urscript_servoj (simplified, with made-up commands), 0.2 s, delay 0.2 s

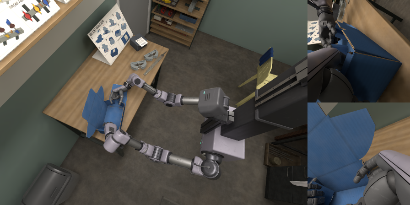R joints 55 -2 67 54 -77 35, 722 -49 902, -14 92 -35, 99 11 -11, 27, tips 18 16 125, 23 72 125, 5 43 72, -11 40 64, -27 37 58. L joints 55 -3 79 33 -99 -78, 700 150 862, 50 3 -86, -7 100 0, 37, tips 14 -20 123, 23 -74 125, 5 -70 124, -12 -66 122, -32 -67 109. Torso joints 218. Base. Camera 429 355 1940, 3 -43 -90, -96 -27 10
right: servoj([0.9636, -0.0273, 1.1780, 0.9410, -1.3459, 0.6133])
right: rq_move(184)
right: set_thumb([0.018, 0.016, 0.125])
right: set_index([0.023, 0.072, 0.125])
right: set_middle([0.005, 0.043, 0.072])
right: set_ring([-0.011, 0.040, 0.064])
right: set_little([-0.027, 0.037, 0.058])
left: servoj([0.9607, -0.0549, 1.3850, 0.5695, -1.7328, -1.3678])
left: rq_move(157)
left: set_thumb([0.014, -0.020, 0.123])
left: set_index([0.023, -0.074, 0.125])
left: set_middle([0.005, -0.070, 0.124])
left: set_ring([-0.012, -0.066, 0.122])
left: set_little([-0.032, -0.067, 0.109])
set_torso([0.218])
set_base([0.000, 0.000, 0.0000])

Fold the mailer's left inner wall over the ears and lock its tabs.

right: servoj([0.9502, -0.0280, 1.1816, 0.9310, -1.3927, 0.6688])
right: rq_move(242)
right: set_thumb([0.016, 0.033, 0.123])
right: set_index([0.022, 0.061, 0.123])
right: set_middle([0.005, 0.044, 0.069])
right: set_ring([-0.011, 0.040, 0.061])
right: set_little([-0.027, 0.037, 0.056])
left: servoj([0.9562, -0.0536, 1.3951, 0.5704, -1.7398, -1.3656])
left: rq_move(161)
left: set_thumb([0.015, -0.020, 0.123])
left: set_index([0.023, -0.071, 0.125])
left: set_middle([0.005, -0.069, 0.124])
set_base([0.000, 0.000, -0.0001])
